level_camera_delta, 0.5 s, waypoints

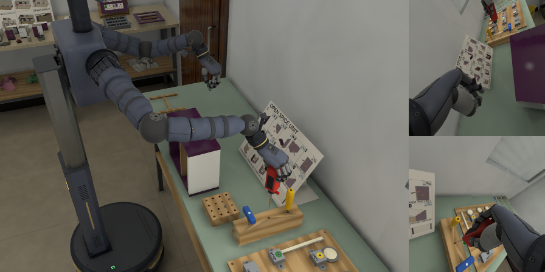R 261 927 946, 7 100 1, 88 -5 -46, 27, tips 13 23 125, 21 58 124, 4 73 127, -12 70 122, -28 65 110. L 35 882 1458, -2 100 -1, -80 -1 60, 1, tips 13 -35 120, 26 -52 126, 4 -50 125, -10 -44 55, -22 -42 49. Base. Camera 2086, 0 63 78, 100 -1 0

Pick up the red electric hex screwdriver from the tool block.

R511539494499525500485t501527492i499503501m501480493r500495499l503500499 L499500500500500500499t505464482i493518491m499517488r500501501l501500502 B500500500
